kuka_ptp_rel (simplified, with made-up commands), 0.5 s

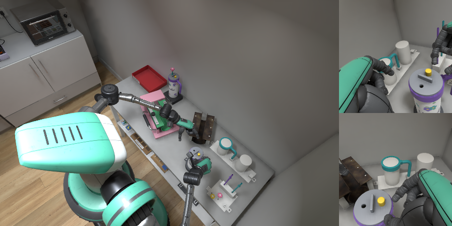R joints -4 47 -7 134 28 -63 79, 446 -186 237, 27 55 -79, 90 -44 0, 13, tips 15 27 124, 15 67 125, 6 44 70, -10 39 62, -21 39 58. L joints 78 36 -86 100 77 -36 32, 485 -63 261, -14 -41 -90, -78 61 -16, 62, tips 15 6 124, 15 -99 125, 6 -43 74, -10 -40 66, -21 -39 60. Torso joints 333. Base. Camera 33 -390 1265, 39 43 -81, 75 -66 1

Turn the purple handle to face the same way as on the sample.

R: PTP_REL {A1 -5.16, A2 -5.74, A3 -1.43, A4 5.33, A5 -16.63, A6 -7.99, A7 11.18}
R: GRIP(13.8)
R: SET_middle({middle_x 0.4, middle_y -1.3, middle_z 2.4})
R: SET_ring({ring_x 0.1, ring_y 1.3, ring_z 2.4})
R: SET_little({little_x -0.3, little_y -0.3, little_z 1.2})
L: PTP_REL {A1 -1.88, A2 -10.18, A3 -0.42, A4 -3.14, A5 -14.66, A6 -4.54, A7 29.69}
L: GRIP(62.2)
